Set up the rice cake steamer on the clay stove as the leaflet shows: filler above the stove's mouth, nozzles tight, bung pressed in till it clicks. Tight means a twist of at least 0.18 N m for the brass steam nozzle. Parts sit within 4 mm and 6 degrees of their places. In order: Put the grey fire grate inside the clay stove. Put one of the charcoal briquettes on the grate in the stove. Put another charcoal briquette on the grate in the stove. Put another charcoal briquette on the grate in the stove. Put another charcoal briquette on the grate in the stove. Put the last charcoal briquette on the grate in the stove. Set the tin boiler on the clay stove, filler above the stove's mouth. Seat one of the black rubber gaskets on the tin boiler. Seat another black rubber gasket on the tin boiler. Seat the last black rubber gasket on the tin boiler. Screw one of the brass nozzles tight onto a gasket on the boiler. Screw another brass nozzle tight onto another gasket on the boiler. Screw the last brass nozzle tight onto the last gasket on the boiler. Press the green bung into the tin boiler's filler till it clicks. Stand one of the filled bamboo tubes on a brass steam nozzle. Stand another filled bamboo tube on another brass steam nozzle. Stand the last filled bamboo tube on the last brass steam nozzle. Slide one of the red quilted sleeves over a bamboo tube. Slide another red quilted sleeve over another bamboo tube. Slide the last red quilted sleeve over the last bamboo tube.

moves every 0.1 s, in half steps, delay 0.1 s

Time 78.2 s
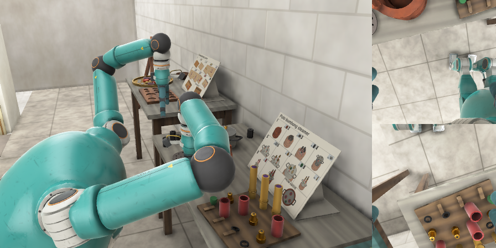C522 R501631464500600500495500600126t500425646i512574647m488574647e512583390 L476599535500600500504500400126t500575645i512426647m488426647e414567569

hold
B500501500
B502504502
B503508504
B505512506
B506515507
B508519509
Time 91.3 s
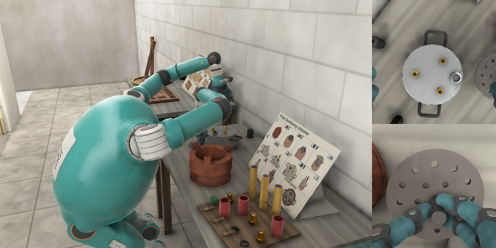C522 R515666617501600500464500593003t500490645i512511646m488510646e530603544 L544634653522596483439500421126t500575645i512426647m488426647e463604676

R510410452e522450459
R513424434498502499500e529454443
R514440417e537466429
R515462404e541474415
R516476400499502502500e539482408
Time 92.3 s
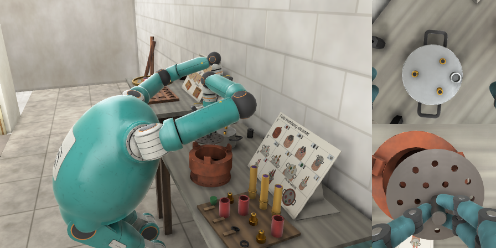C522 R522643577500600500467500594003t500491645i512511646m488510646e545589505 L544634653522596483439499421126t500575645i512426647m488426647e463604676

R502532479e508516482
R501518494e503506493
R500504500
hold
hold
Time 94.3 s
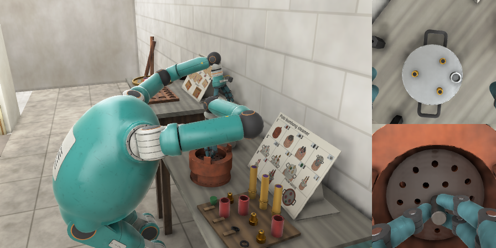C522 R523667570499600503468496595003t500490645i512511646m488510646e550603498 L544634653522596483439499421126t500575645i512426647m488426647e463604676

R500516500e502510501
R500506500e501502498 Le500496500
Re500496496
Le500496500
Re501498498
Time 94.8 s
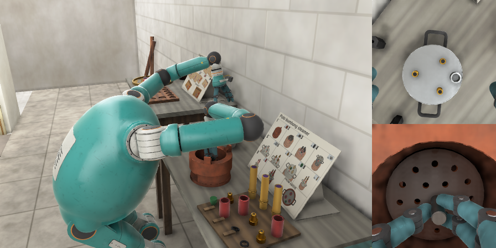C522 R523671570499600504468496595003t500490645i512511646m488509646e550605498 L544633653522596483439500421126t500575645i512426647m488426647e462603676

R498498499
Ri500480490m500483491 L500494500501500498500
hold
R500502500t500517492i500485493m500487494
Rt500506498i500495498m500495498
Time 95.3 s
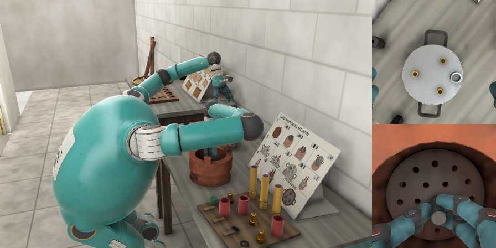C522 R523672570499600504468496595003t500490645i512511646m488509646e550605498 L544634653522596483439500421126t500575645i512426647m488426647e463604676

Rt500499500i500501500m500501500
Rt500498500i500502500m500502500
Rt500497500i500503500m500503500
Rt500497500i500503500m500504500
R500500500i500503500
hold
R500496500 L502498501t500496500i500504500m500504500
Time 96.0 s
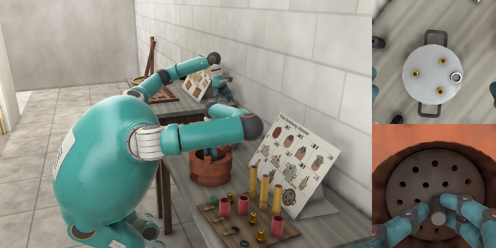C522 R523672570499600504468496595012t500486645i512515646m488514646e550605498 L544634653522596483439500421126t500575645i512426647m488426647e463604676

R500480500t500498500i500499500m500501500 L509484504500498500500t500488500i500512500m500512500
R500458500i500499500 L519476510499494497500t500488500i500512500m500512500
R502438496t500498500 L536498522498486495500t500490500i500511500m500511500
R505426487 L552530531498478490500t500493500i500511500m500511500
R518430464 L560556537497472486500t500494500i500511500m500511500
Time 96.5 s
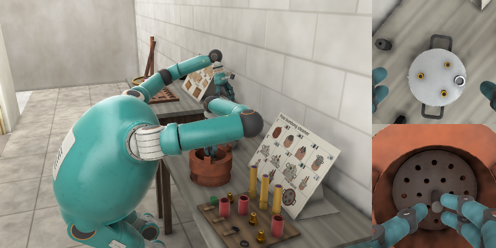C522 R523664570499600504468496595015t500484645i512516646m488515646e550601497 L549631656525595483443500418106t500562646i512439647m488439647e466604674

R527444436i500501500e494470428 L560566537498468484500t500495500i500511500m500511500
R533460416e490474407 L561570535500466485500t500494500i500511500m500511500
R536468411 L561570535500466485500t500493500i500511500m500511500
R538472410498498499500 L561570535501468483500t500492500i500511500m500511500
R537476409 L560570537501468483500t500491500i500512500m500512500
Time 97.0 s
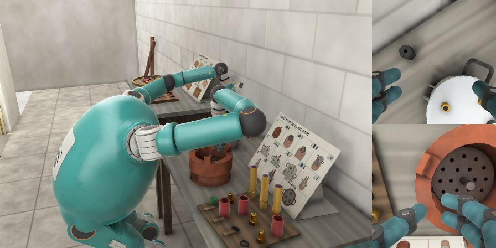C522 R530649553499600505468495595016t500483645i512516646m488516646e547593477 L566648665540591491469504405081t500553646i512456647m488456647e469612673

R536476411497500501500 L561570535503466484500t500491500i500512500m500512500
R537474409 L559570534503466484500t500491500i500512500m500512500
R537476409498500499500e455492416 L553564529504470484500t500491500i500506500m500506500
R536482411496500498500e454494424 L544558525505474487500t500489500i500504500m500504500
R531496422e458502434 L532548516505480489500t500488500
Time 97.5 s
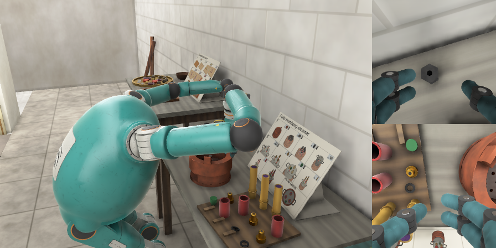C522 R540643528499600504467496594016t500483645i512516647m488516646e538592452 L582667675553585505499507400051t500540646i512472647m488472647e476622670

R527514436e464504448 L519538510503484493500t500496499i500505499m500505499
R517528460e477506468 L508522506t500486496i500513497m500513497
R509532480 Lt500495499i500503499m500503499
R503520493 L500500500501500498500t500498501i500497501m500497501
hold
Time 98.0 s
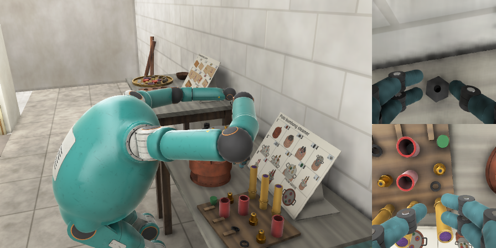C522 R546647514499600503467497594016t500483645i512516646m488516646e530594439 L587675677556582513511509401027t500524644i512480645m488480645e479626667

Lt500502501
Li500498500m500498500
hold
hold
R500502500
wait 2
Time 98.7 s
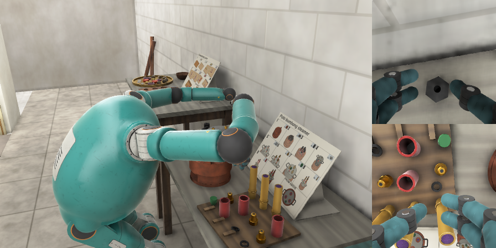C522 R546647514499600502467498594016t500483645i512516646m488516646e530594439 L587674677557581514511509401036t500527646i512474647m488474647e479626667

hold
L499514497
L498528495499502502500
L498536495
L499534497
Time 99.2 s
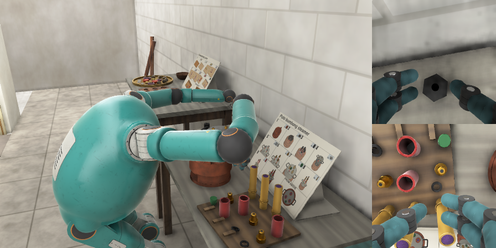C522 R546648514499600502467498594016t500483645i512516647m488516646e530594439 L586678677556582513510509401036t500527646i512474647m488474647e479627667

L498530499
L500522500
L500512500
hold
hold
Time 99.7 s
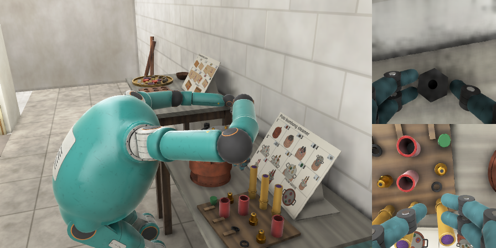C522 R546648514499600502467498594016t500483645i512516647m488515646e530594439 L586684676556582513510509401036t500527646i512474647m488474647e479630666

L500500500t500495500i500504500m500504500
Lt500494500i500505500m500505500
Li500505500m500505500
Li500505500m500505500
Lt500497499i500502499m500501499
Lt500494498i500504499m500503499
Lt500490497i500506498m500506498
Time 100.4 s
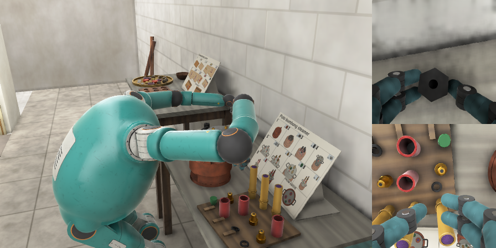C522 R546648514499600502467498594016t500483645i512516647m488515646e530594439 L586684676556582513510509401028t500523646i512478647m488478647e479630666

Lt500490497i500507498m500507498
hold
Li500508498
Lm500507498
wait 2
L496480494
L492462483500498500500
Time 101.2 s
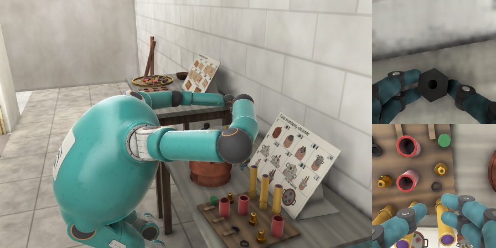C522 R546648514499600502467498594016t500483645i512516647m488515646e530594439 L586684676556582513510509401027t500522646i512478647m488478646e479630666

R500500500 L483452464
L472454444500496500500
L463454428500494500500
L460454420500494500500
L460454416500494500500
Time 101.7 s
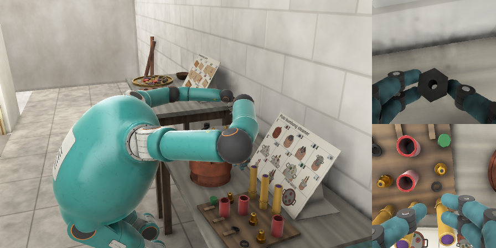C522 R546648514499600502467498594016t500483645i512516647m488516646e530594439 L580673665556582514513509401027t500522646i512478647m488478646e474625671

L459454417500494500500
L458454415499494502500
L459452417499494502500
L460452416500494500500e517476492
L460454416500494500500e520476489
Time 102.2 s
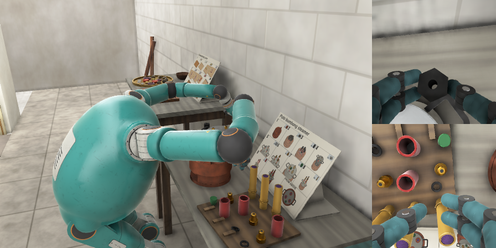C522 R546648514499600502467498594016t500483645i512516647m488515646e530594439 L568660642555582518518509402027t500522646i512478647m488478646e473620671

L458454415499494502500
L458454415499494502500
L460456416499494502500
L461452414499494502500
L460452416500494500500e547470461
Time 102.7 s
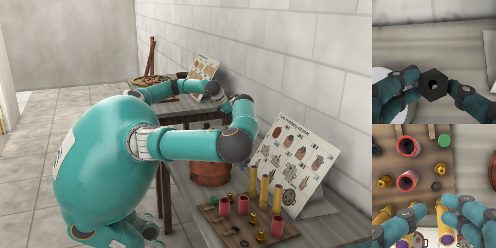C522 R546648514499600502467498594016t500483645i512516647m488516646e530594439 L557648620554582521524509403027t500522646i512478647m488478646e481614666

L458454415500496500500e541444459
Re500500500 L458454415500494500500e537422453
L458454415499494502500e532406446
L457460412499494502500e528406438
L457468412500494500500e523408430
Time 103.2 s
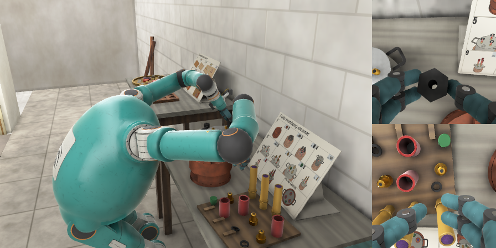C522 R546648514499600502467498594016t500483645i512516647m488516646e530594439 L545636597553582523529509405027t500522646i512478647m488478646e492598654

L457492412500494500500e522418422
L460518416497494501500e523440421
L469552435497494501500e525472430
L479580456500494500500e533512449
L490586478500496500500e532536466
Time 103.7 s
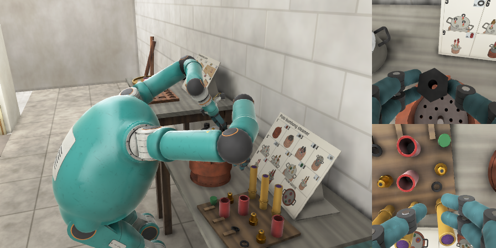C522 R546648513499600502467498594016t500483645i512516647m488515646e530594439 L534637575551582526535509407027t500522646i512478647m488478646e499580634

L496578490500496500500
L499562497
L500546500498498499500
L500526500
L500508500
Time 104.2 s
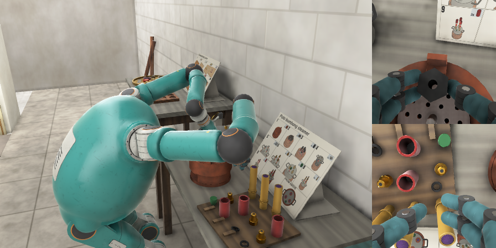C522 R546648514499600502467498594016t500483645i512516647m488516646e530594439 L533656572550582528538509408027t500522646i512478647m488478646e505589628

hold
hold
L494512498501502503500
L488524497
L488532497502502501500
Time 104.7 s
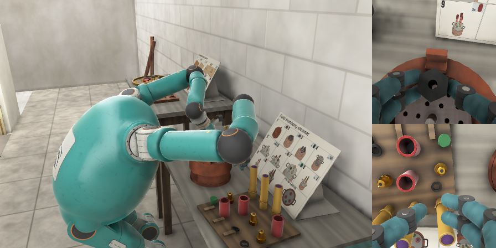C522 R546648514499600502467498594016t500483645i512516647m488516646e530594439 L532659572549583528537509408027t500522646i512478647m488478646e506590628

L494536499
L498536499
L498532499
L500524500
L500516500t500493498i500506498m500505499
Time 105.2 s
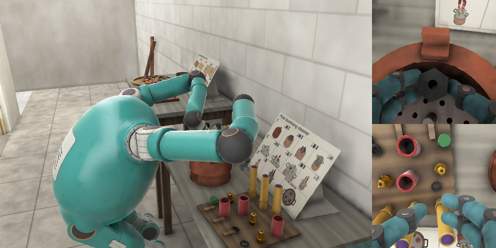C522 R546648514499600502467498594016t500483645i512516647m488516646e530594439 L530668572549582528537510408027t500522646i512478647m488478646e508596626

L500508500t500498500i500502500m500502500
Lt500501500i500499500m500499500
Lt500502500i500498500m500498500
Lt500502500i500498500m500497500
Li500498500
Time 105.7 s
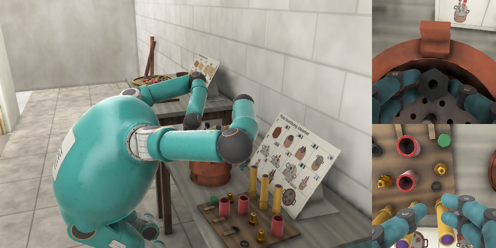C522 R546648514499600502467498594016t500483645i512516647m488516646e530594439 L531669572549582528537509408031t500524646i512476647m488476647e508597626

Lm500500499
Lt500501500i500500499m500501500
hold
Li500501500
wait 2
L500478500t500502499i500498500m500498500
L498456504e489466511
L499440523497492503500e477458527
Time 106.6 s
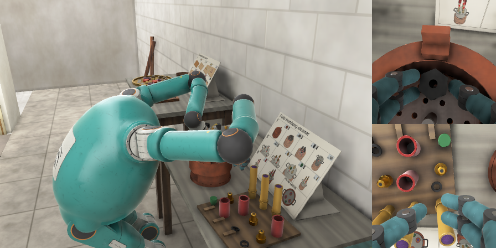C522 R546648514499600502467498594016t500483645i512516646m488516646e530594439 L531666572549582528537509408034t500526646i512475647m488475647e508596626

L497440547495482507500t500501500e469462548
L498458575492470509500e460476568
L498482597488462512500
L498500606486458513500
L498506608484456513500
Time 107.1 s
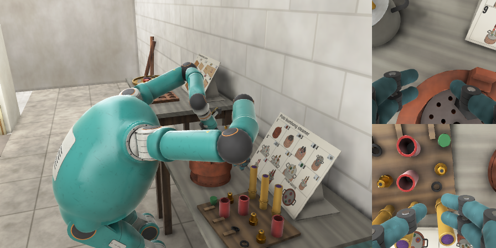C522 R546648514499600502467498594016t500483645i512516647m488516646e530594439 L530656590535588532557507418036t500527645i512474647m488474647e499589641

L498508608485456511500
L495508609485456509500
L495508609483456508500e425508568
L495508609482456507500e422504560
L495506609482456506500
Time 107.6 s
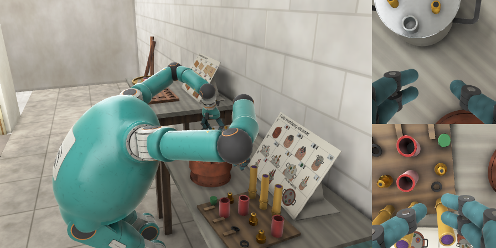C522 R546648514499600502467498594016t500483645i512516647m488516646e530594439 L529658619514595527585503447037t500527645i512474647m488474647e481593663

L495508609481458503500
L495508609482458501500
L495508609483456499500
L496508607481456498500
L495508609482458497500
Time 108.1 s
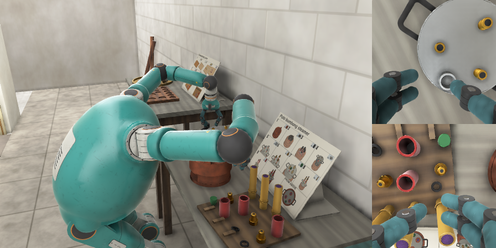C522 R546648514499600502467498594016t500483645i512516647m488515646e530594439 L528660648504599514599498486037t500527645i512474647m488474647e461596675

L493508608483458495500
L493508608483456493500e459500511
L493508608483456493500
L493506608484458491500
L493510608485458489500
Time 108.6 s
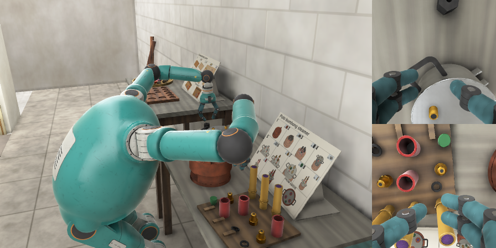C522 R546648514499600502467498594016t500483645i512516647m488516646e530594439 L526662677506600498596495526037t500527645i512474647m488474647e449598678

L492516605486458487500
L494528591488460488500
L495538572491464490500
L496542544495472491500
L498538521497482492500
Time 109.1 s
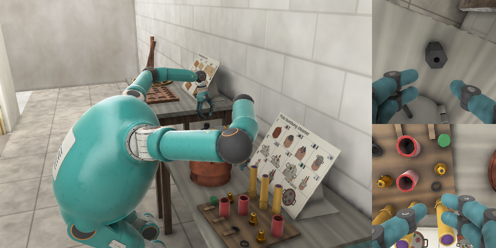C522 R546648514499600502467498594016t500483645i512516647m488515646e530594439 L525669701518598490580491560037t500527645i512474647m488474647e445601680

L499524508498490495500
hold
hold
hold
L504512500
L508526501502500501500
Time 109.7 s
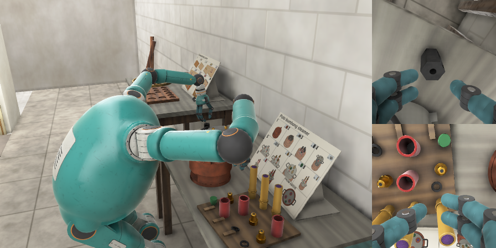C522 R546648514499600502467498594016t500483645i512516647m488516646e530594439 L525673702521597490576490565037t500527645i512474647m488474647e444603680

L506534502
L502534501
L500528500
L500522500
hold
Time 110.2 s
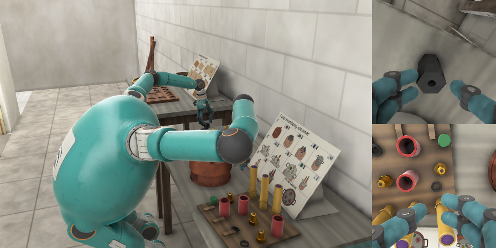C522 R546648514499600502467498594016t500483645i512516647m488515646e530594439 L526681702521597491576490565037t500527645i512474647m488474647e447606680

L500504500
hold
Lt500495500i500505500m500505500
hold
Lt500495500i500505500m500505500
Lt500498500i500502500m500505500
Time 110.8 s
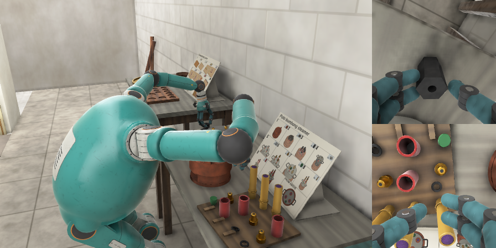C522 R546648514499600502467498594016t500483645i512516647m488515646e530594439 L526683702521597491576490565030t500524645i512477647m488477647e447606680

Lt500501500i500500499m500506500
Lt500498499i500502499m500502499
Lt500494499i500505499m500503499
Lt500493498
Li500503500m500502499
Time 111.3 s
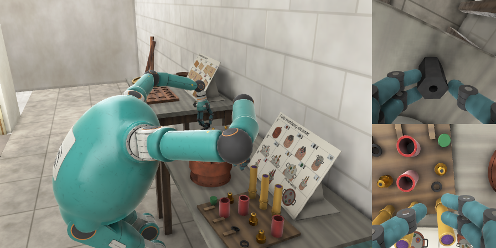C522 R546648514499600502467498594016t500483645i512516646m488516646e530594439 L526682702521597491576490565028t500524645i512478646m488480647e447606680

Li500504499m500503498
Lt500494498i500505498m500505498
hold
Li500505499
L500488500m500504499
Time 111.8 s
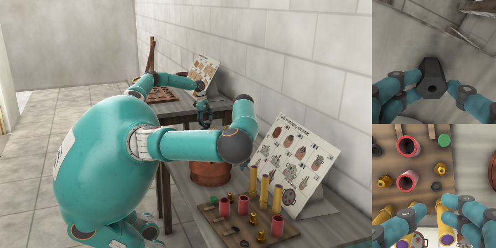C522 R546648514499600502467498594016t500483645i512516647m488516646e530594439 L526682702521597491576490565027t500523645i512478646m488480646e447606680

L501468498
L501444494500502500500
L500428485500504500500e490472498
L501418468500504500500e486464496
L502418449499506502500e484468496
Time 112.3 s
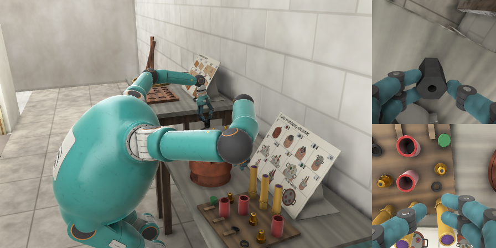C522 R546648514499600502467498594016t500483645i512516647m488516646e530594439 L526672701521597491577490564027t500522645i512478647m488479646e445602680

L501428431499508502500e484478497
L503446416499508502500i500506498m500505499
L502462408499506502500
L503474401500508500500m500504499
L502484399500508500500
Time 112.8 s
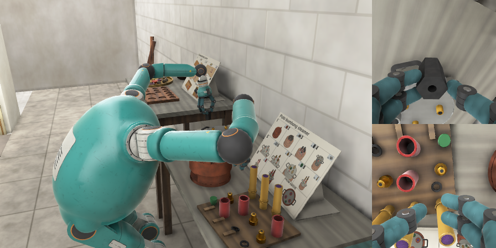C522 R546648514499600502467498594016t500483645i512516647m488515646e530594439 L527655682519598490580490559027t500523645i512478646m488480647e441597679

L503490397497508501500
L503494395497508501500
L503494395499508502500
L503494395500506500500e528492495
L503494397500506500500e534490493
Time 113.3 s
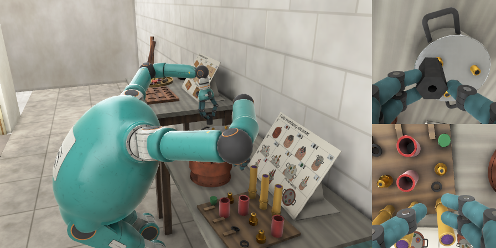C522 R546648514499600502467498594016t500483645i512516647m488516646e530594439 L527652653518598488584491553027t500523645i512478646m488480647e444595679

L501494396499508502500e541488489
L503494397497508501500
L503492395498508499500
L503492395500508500500
L503492397500508500500
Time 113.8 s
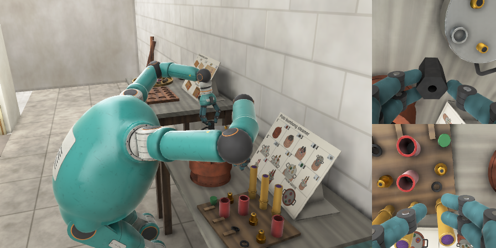C522 R546648514499600502467498594016t500483645i512516647m488516646e530594439 L527650625517598487588491547027t500523645i512478646m488480647e456593676

L503494397499508502500
L503492397499508502500e571486461
L503492395500506500500e572482454
L503494395500506500500e572484448
L502494394498508499500e570486443
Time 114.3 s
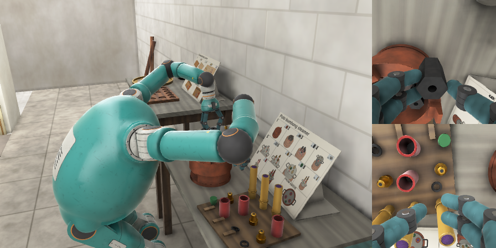C522 R546648514499600502467498594016t500483645i512516647m488515646e530594439 L527648597515598486591492541027t500523645i512478646m488480647e475590666

L501494396498508499500e566486437
L503496397500508500500
L503508406500506500500
L502522418498506499500
L501532442498506499500
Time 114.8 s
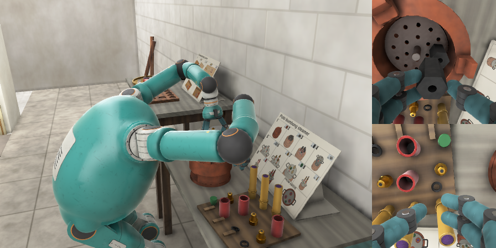C522 R546648514499600502467498594016t500483645i512516647m488516646e530594439 L528648569514598485593492535027t500523645i512478646m488480647e493587648

L501538468500504500500
L501530487
L500514496
hold
hold
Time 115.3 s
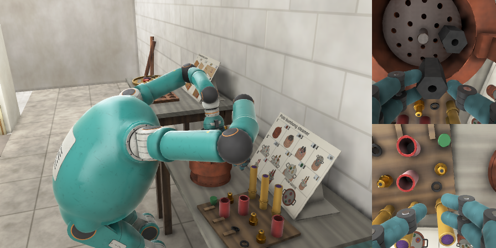C522 R546648514499600502467498594016t500483645i512516647m488515646e530594439 L528655561513598485594492532027t500523645i512478646m488480647e499591641

hold
L502514501499500502500
L504526502501500503500
L502534501
L500536500
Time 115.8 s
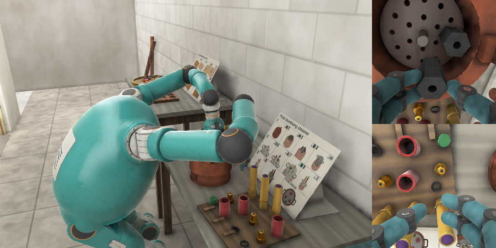C522 R546648514499600502467498594016t500483645i512516646m488516646e530594439 L528659561512598485594493532027t500523645i512478646m488480647e500592641

L500534500e505514498
L500528500e503506497
L500522500e503508497
L500516500t500496499i500505498m500503499
L499508502t500499500i500502500m500501500
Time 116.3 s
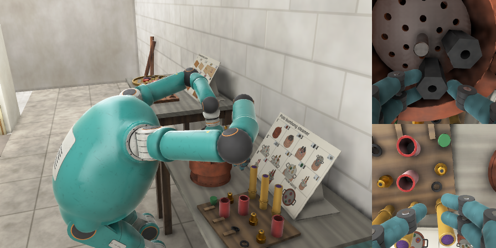C522 R546648514499600502467498594016t500483645i512516647m488516646e530594439 L528667561512598485594493532027t500523645i512478646m488480647e501596641

Lt500501500i500499500m500499500
L500502500t500502500i500498500m500498500
Lt500502500i500497500m500497500
hold
Li500499500m500498500
